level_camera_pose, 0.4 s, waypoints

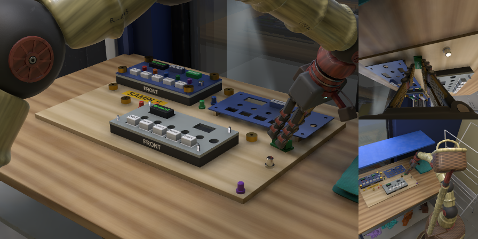R 198 543 1081, -31 85 43, -80 1 -60, 19. Base. Camera 589, -1 42 91, 100 3 0
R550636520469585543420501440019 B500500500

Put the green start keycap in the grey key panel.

R550634519470585544419502441012
